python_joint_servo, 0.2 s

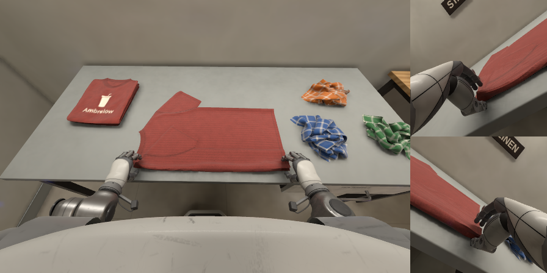R joints -38 48 -22 129 -48 -31 83, 359 -337 831, 48 0 -88, 88 -1 48, 40, tips 14 22 134, 26 77 135, 7 78 135, -11 79 132. L joints -38 26 3 137 -164 32 -169, 365 284 830, 48 0 -88, -88 1 -48, 40, tips 14 -23 134, 25 -79 136, 6 -78 136, -12 -80 132. Torso joints 749. Base. Head 0 57. Camera 120 -1 1434, 54 0 -84, 0 -100 0
right.servo_j([-0.660, 0.835, -0.392, 2.254, -0.839, -0.547, 1.445])
right.gripper.move(0.040)
right.move_thumb(0.014, 0.022, 0.134)
right.move_index(0.026, 0.077, 0.135)
right.move_middle(0.007, 0.078, 0.135)
right.move_ring(-0.011, 0.079, 0.132)
left.servo_j([-0.667, 0.454, 0.060, 2.387, -2.862, 0.553, -2.947])
left.gripper.move(0.040)
left.move_thumb(0.014, -0.023, 0.134)
left.move_index(0.025, -0.079, 0.136)
left.move_middle(0.006, -0.078, 0.136)
left.move_ring(-0.012, -0.080, 0.132)
torso.move(0.749)
base.move(0.000, 0.000, 0.000)
head.move(0.000, 1.001)

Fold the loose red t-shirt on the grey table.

right.servo_j([-0.688, 0.839, -0.385, 2.259, -0.874, -0.536, 1.475])
right.gripper.move(0.044)
right.move_thumb(0.014, 0.020, 0.134)
right.move_index(0.025, 0.080, 0.135)
right.move_middle(0.007, 0.080, 0.135)
right.move_ring(-0.011, 0.081, 0.131)
left.servo_j([-0.696, 0.459, 0.061, 2.395, -2.861, 0.533, -2.945])
left.gripper.move(0.044)
left.move_thumb(0.014, -0.021, 0.134)
left.move_index(0.025, -0.081, 0.135)
left.move_middle(0.006, -0.082, 0.135)
left.move_ring(-0.012, -0.082, 0.132)
torso.move(0.751)
